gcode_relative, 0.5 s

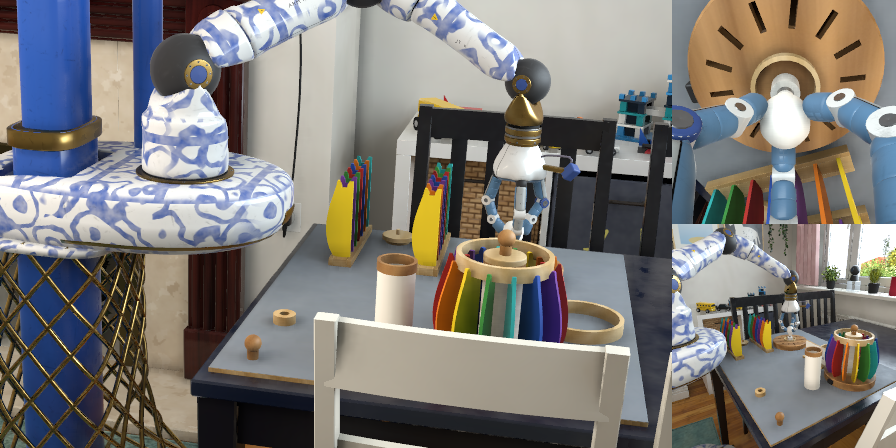R 595 144 96, 0 1 -100, -79 -62 -1, 29, tips 0 -21 146, 19 12 145, -21 11 145. Base. Camera 632 -1667 640, -18 94 -29, 98 20 4

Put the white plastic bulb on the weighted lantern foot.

G91 G1 X-0.7 Y-0.4 Z-0.2 A0.1 B0.2 C-24.0 S14.3
M100 (thumb) 0.0 -6.4 2.7
M100 (index) 6.8 4.7 4.2
M100 (middle) -8.0 4.0 3.8
